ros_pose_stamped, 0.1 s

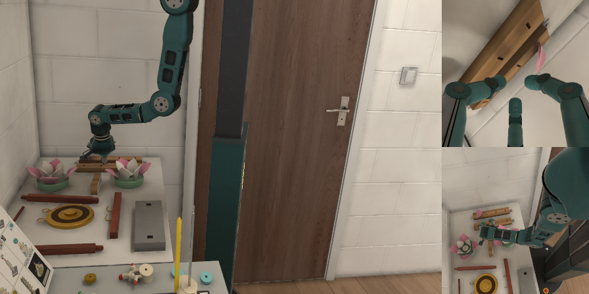R 413 -162 90, 31 -72 -62, 37 -51 78, 28, tips 0 -22 153, 20 11 153, -20 11 153. Base. Camera -198 1366 699, 8 -94 -33, -99 -11 7
pose: {position: {x: 0.4132, y: -0.1619, z: 0.0902}, orientation: {x: 0.866, y: 0.242, z: 0.060, w: 0.434}}
gripper: {position: 0.0285}
thumb: {thumb_x: 0.0000, thumb_y: -0.0224, thumb_z: 0.1529}
index: {index_x: 0.0196, index_y: 0.0113, index_z: 0.1530}
middle: {middle_x: -0.0196, middle_y: 0.0113, middle_z: 0.1529}
base: {forward: 0.0000, left: 0.0000, turn_left: 0.000}

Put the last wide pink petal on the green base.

pose: {position: {x: 0.4239, y: -0.1885, z: 0.0903}, orientation: {x: 0.818, y: 0.366, z: 0.112, w: 0.429}}
gripper: {position: 0.0282}
index: {index_x: 0.0198, index_y: 0.0111, index_z: 0.1530}
middle: {middle_x: -0.0198, middle_y: 0.0111, middle_z: 0.1529}
